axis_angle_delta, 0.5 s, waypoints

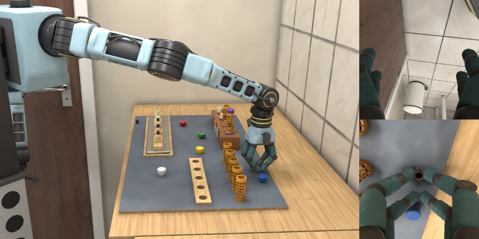R 432 -626 931, 0 0 -100, 82 -57 0, 7, tips 19 -12 131, 19 12 130, -19 7 128, -19 -7 128. L 73 337 586, -11 29 -95, -68 -72 -14, 112, tips 19 66 131, 19 -66 131, -19 -66 131, -19 66 131. Base. Camera -516 -1171 1463, 69 64 -34, 68 -74 0

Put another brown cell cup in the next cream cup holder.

right position: 0.7 5.9 6.8; rotation: -0.04 -0.04 1.00 8.8; gripper: 0.0; thumb: 0.0 0.4 -0.2; index: 0.0 -0.5 -0.2; middle: 0.0 -0.1 -0.1; ring: 0.0 0.1 -0.1
left position: 0.0 0.0 0.0; rotation: -0.97 -0.25 0.01 0.1
base: 0.0 0.0 0.0
